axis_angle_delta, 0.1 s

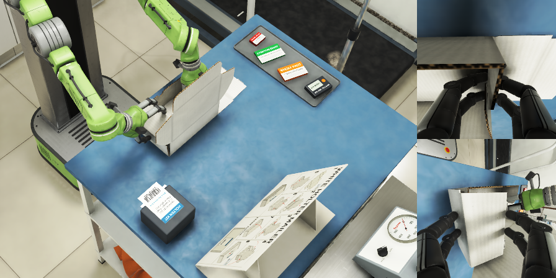R 524 -119 98, -1 74 -67, 0 67 74, 84, tips 18 -58 146, 18 42 147, -18 42 147, -18 -58 146. L 540 88 19, 31 0 -95, 3 100 2, 0, tips 19 10 141, 18 -4 141, -18 -6 140, -18 8 140. Base. Camera 1257 -805 1581, -32 43 -84, 73 68 7

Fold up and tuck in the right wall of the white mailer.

right position: 0.1 -0.3 -0.4; rotation: 0.75 0.12 -0.65 0.1; gripper: 7.2; thumb: 0.1 0.8 0.1; index: 0.0 -0.5 0.0; middle: 0.0 -0.4 0.0; ring: 0.0 1.1 0.1
left position: -0.3 0.0 -1.5; rotation: 0.24 0.94 -0.24 0.3; thumb: 0.0 -1.7 -0.9; index: 0.0 0.6 0.1; middle: 0.0 1.2 -0.6; ring: 0.0 -1.3 -0.6
base: 0.0 0.0 0.0
